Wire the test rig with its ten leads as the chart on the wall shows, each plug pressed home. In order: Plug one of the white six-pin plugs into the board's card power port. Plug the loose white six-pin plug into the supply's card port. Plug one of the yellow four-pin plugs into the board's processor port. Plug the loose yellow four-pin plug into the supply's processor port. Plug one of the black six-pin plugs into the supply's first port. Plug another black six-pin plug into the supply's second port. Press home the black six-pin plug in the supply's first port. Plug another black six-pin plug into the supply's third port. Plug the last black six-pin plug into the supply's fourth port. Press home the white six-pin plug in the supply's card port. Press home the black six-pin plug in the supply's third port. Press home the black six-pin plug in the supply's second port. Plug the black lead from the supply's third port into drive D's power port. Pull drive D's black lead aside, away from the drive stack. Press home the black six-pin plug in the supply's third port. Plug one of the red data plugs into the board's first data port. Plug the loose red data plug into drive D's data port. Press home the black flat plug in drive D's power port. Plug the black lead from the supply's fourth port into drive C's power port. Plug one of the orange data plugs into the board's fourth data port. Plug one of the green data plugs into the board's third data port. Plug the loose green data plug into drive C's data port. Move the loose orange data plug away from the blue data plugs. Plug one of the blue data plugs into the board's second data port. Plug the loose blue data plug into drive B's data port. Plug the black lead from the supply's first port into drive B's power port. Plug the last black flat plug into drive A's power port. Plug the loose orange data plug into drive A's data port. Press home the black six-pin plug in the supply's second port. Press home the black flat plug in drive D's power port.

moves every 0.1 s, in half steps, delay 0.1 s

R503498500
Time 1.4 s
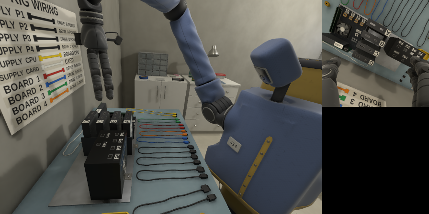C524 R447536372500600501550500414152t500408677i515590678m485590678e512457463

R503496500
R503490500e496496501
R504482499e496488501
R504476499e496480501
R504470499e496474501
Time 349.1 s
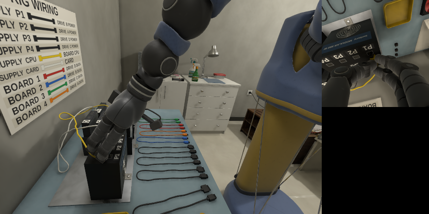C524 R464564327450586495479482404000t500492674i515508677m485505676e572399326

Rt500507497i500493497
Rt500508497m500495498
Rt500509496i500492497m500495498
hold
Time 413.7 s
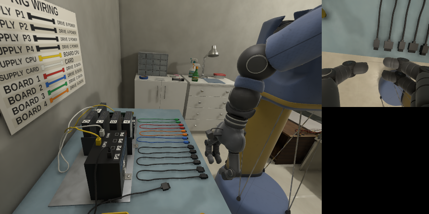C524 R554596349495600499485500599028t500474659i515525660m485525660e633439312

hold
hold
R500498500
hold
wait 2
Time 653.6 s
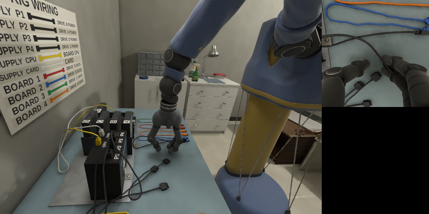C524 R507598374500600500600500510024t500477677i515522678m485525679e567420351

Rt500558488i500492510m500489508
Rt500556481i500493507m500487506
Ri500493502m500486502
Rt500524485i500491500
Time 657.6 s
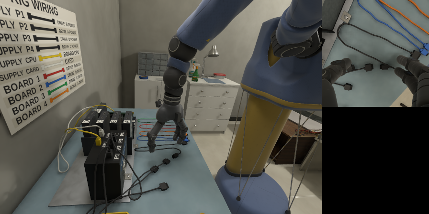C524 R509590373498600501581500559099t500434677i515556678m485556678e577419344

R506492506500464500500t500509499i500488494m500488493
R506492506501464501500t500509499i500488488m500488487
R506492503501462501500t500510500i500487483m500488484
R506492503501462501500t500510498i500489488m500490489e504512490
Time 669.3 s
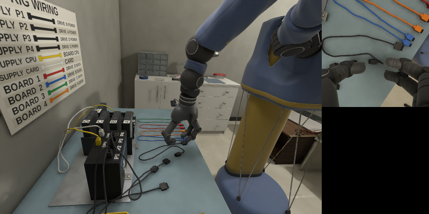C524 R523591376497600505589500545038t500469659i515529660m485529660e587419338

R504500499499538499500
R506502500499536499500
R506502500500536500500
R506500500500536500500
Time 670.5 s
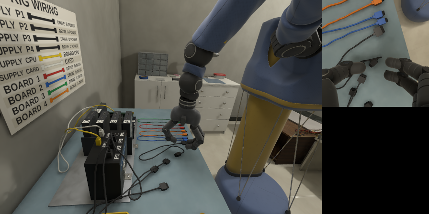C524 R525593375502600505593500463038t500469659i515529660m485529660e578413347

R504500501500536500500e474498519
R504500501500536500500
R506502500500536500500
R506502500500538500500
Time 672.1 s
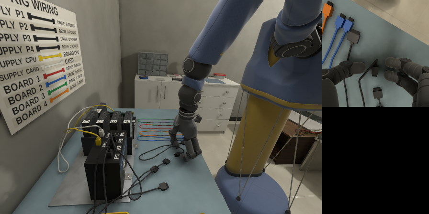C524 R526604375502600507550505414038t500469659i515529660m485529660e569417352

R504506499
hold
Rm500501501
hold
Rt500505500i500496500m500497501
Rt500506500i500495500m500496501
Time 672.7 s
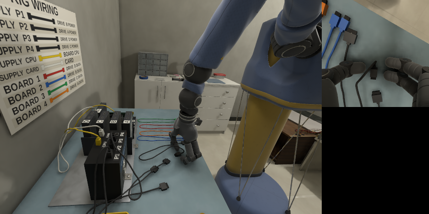C524 R526606374502600507550505414038t500469659i515529660m485529659e569419351

Ri500495500m500496501
Rt500503500i500495500m500496500
Rt500502500i500495500m500496500
Rt500502500i500495500m500496500
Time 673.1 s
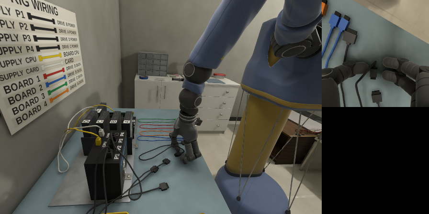C524 R526606374502600506550505414027t500475659i515524660m485524660e569419351

Rt500503500i500495500m500496501
Rt500504500i500495500m500496501
Rt500504500i500495500m500496501
Rt500504500i500495500m500495500
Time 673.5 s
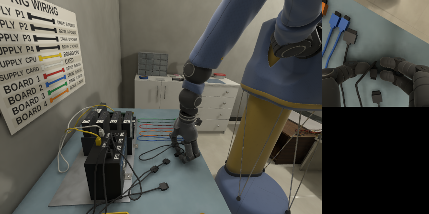C524 R526606374502600507550505414018t500478659i515517660m485520660e569419351

Rt500504500i500495500m500495500
Rt500504499i500495500m500495500
Rt500499499i500495500m500501500
Ri500495500m500501500
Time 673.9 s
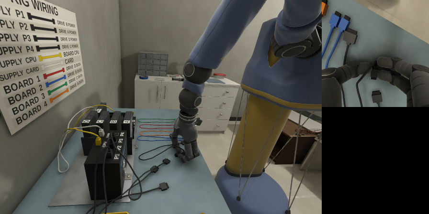C524 R526606374502600507550505414009t500482659i515512660m485515660e569419351

Ri500495500
Ri500495500
Ri500494499
Rt500506498i500497498m500497499
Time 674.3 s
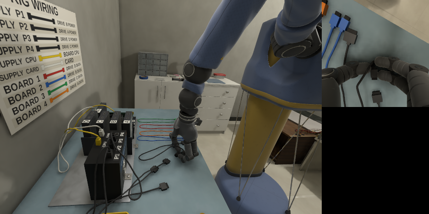C524 R526606375502600507550505414009t500480658i515507661m485516660e569419351

Rt500512495i500494495m500492497
Rt500515493i500491494m500489495
Rt500510495i500494496m500491496
Rt500507497i500496498m500493498
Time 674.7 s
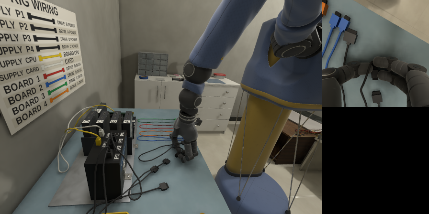C524 R526606375502600507550505414004t500483658i515504659m485516660e569419351

hold
Rm500492497
Rt500509496i500494497m500491497
Rt500510495i500493496m500490496
Rt500512494m500489495
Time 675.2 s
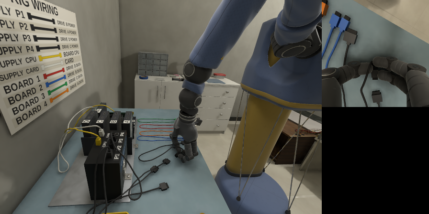C524 R526606374502600507550505414004t500483658i515504659m485515660e569419351

Rt500513493i500491495m500488495
Rt500514492i500491494m500487494
hold
hold
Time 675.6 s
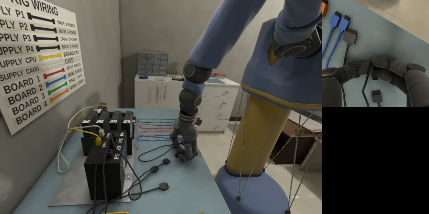C524 R526606375502600507550505414003t500484658i515503659m485516660e569419351

hold
hold
R501492501
R503486503
R504476504
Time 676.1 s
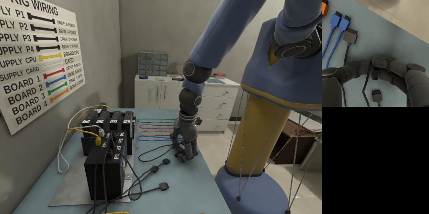C524 R526605374502600507550505414002t500484658i515503659m485516661e569419351

R507466504
R511458506
R511460509
R507474504
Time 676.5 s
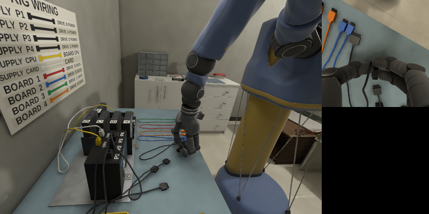C524 R527598375502600507550505414002t500484658i515503659m485516661e572414352

hold
hold
hold
R500494503501496499500
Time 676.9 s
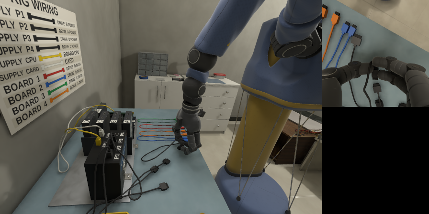C524 R528597375502600507550505414002t500484658i515503659m485516661e574411353

R493486501504484493500
R484478498507474487500
R479474495510468487500e502510490
R480474494510466487500e506514483
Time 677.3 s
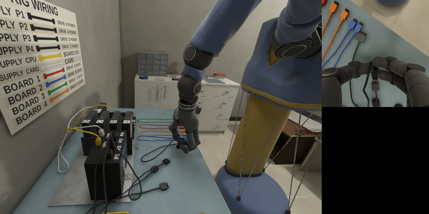C524 R525594375507599511562505422002t500484658i515503659m485516661e575412351

R482474496513466487500e512520475
R482474496513466487500e515528469
R482474496514468489500e517528466
R482474496514468492500
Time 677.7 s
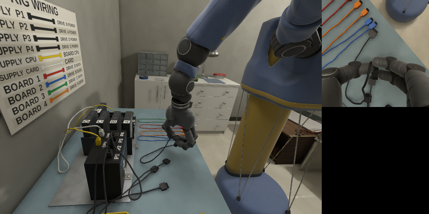C524 R521589374512597523580504440002t500484658i515503659m485516661e579414347

R482474493514466492500
R482476493516466490500
R483476491517466492500
R483478491517466495500
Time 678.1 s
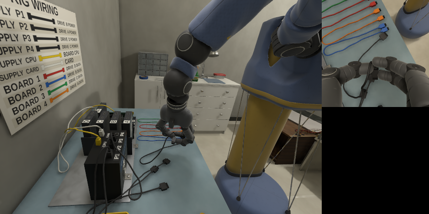C524 R516584372511593536593504463002t500484658i515503659m485516661e586419338

R483478488517466497500
R485478490517468497500
R483476488517468497500
R483476488518466499500
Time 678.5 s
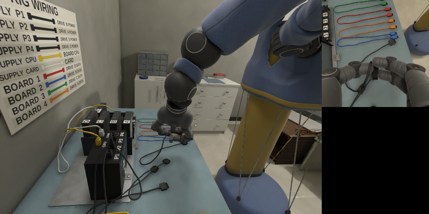C524 R512579370503587549599504487002t500484658i515503659m485516661e598427328

R485478487517466500500
R485480487518466502500
R485478487517466503500
R485478487517466503500
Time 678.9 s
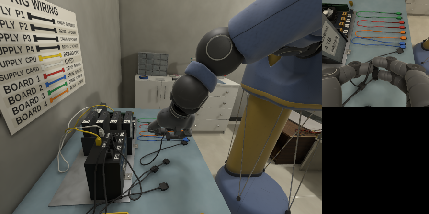C524 R508575367489580560599503514002t500484658i515503659m485516661e612438317

R485480487517466506500
R485482487517466506500e567568468
R486480486518468507500
R485482487517468509500
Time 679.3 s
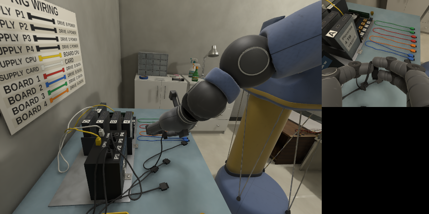C524 R504571364472571564592503538002t500484658i515503659m485516661e628451310

R485482487515466510500
R483482488514466511500
R483482488514466511500
R483484488514466511500
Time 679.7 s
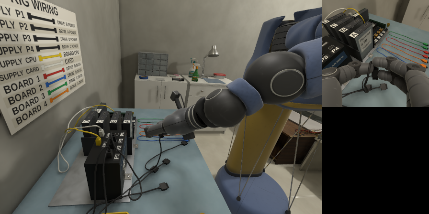C524 R499568361451561562580503560002t500484658i515503659m485516661e644465305

R485486490513466513500e558574494
R482486490511464514500e555576496
R482486490511464514500e550580499
R482486490511466517500e548578503
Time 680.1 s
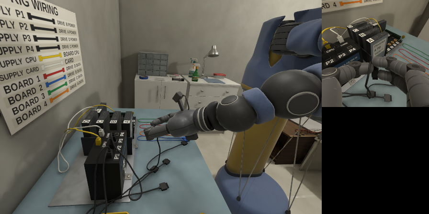C524 R494565357432551552562502579002t500484658i515503659m485516661e657480304

R482486490510466519500
R482488490508466517500
R480490491505466517500
R477488491505466517500
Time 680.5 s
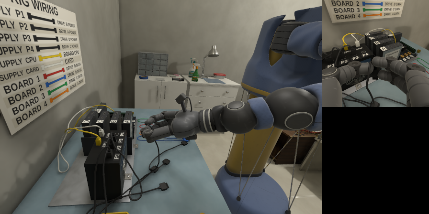C524 R490562354415539536540502592002t500484658i515503659m485516661e666495305

R477488491504466518500
R477490491504464518500e505588514
R476490493503464520500
R472490497500466520500
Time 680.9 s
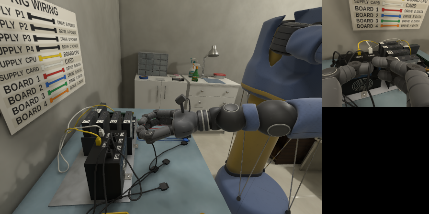C524 R484560351405527514515502599002t500484658i515503659m485516661e670512308

R463490500500466520500
R455494502498468518500
R449500511498476513500e437590528
R446504519498486507500e432558519
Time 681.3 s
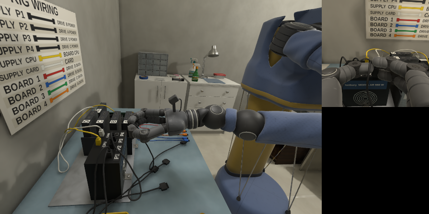C524 R475559350401515492492502600002t500484658i515503659m485516661e664534313

R446504525e435540513
R453504523e442528512
R472502514e465516507
Re483506503
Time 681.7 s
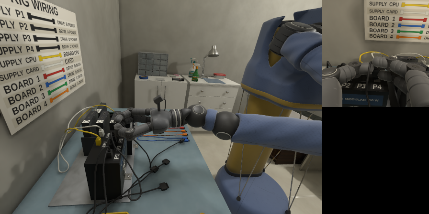C524 R464561353402513488488502599002t500485658i515503659m485516661e652542316

R503496503
hold
hold
hold
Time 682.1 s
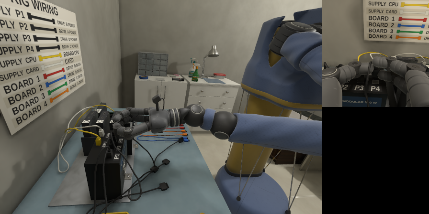C524 R464561354402513488488502599002t500485658i515503659m485516661e650543316

hold
hold
hold
hold
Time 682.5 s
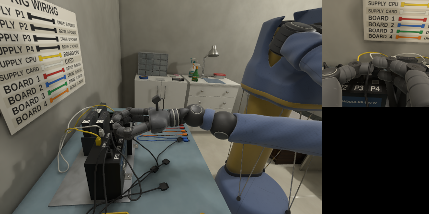C524 R464561354402513488488502599002t500485658i515503659m485516661e650543316

hold
hold
R503500503504494504500
R504504501508488509500
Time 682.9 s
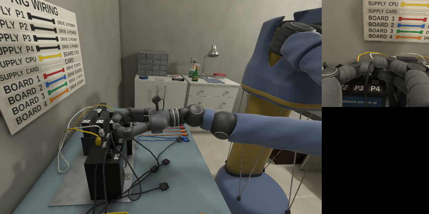C524 R464561353402512488488502599002t500485658i515503659m485516661e650543316

R504506501508484509500
R503506500508484509500
R503502503506490506500
hold
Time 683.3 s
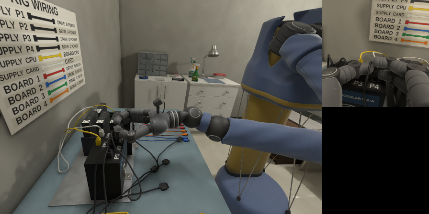C524 R464563353403508478478494597002t500485658i515503659m485516661e649554322

R501496501
hold
hold
hold
R501496504
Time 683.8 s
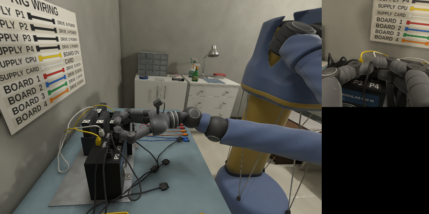C524 R464563353403508478477494597002t500485658i515503659m485516661e649556323

R501494504
hold
hold
hold
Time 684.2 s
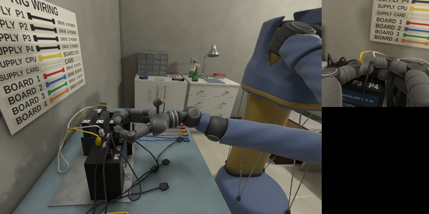C524 R464563353403508477477494597002t500485658i515503659m485516661e649556323

hold
hold
R501498501
R501500501501500499500
